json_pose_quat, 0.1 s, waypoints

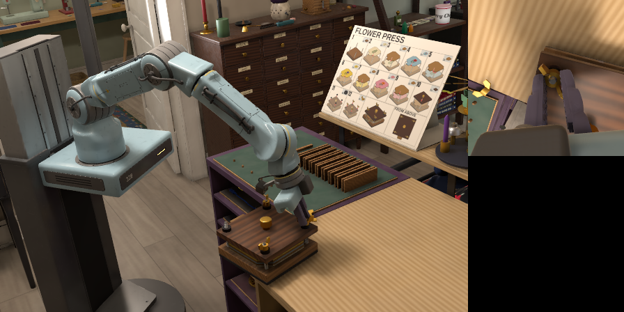R 765 -159 98, 32 0 -95, 3 -100 0, 15. Base. Camera 1143 -1207 788, -42 80 -42, 90 42 -10
{"arm": {"position": [0.765, -0.159, 0.098], "rotation": [0.000, -0.987, -0.013, -0.163], "gripper": 0.015}, "base": [0.000, 0.000, 0.000]}

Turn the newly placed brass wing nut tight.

{"arm": {"position": [0.770, -0.158, 0.097], "rotation": [-0.040, -0.960, 0.228, -0.158], "gripper": 0.001}}
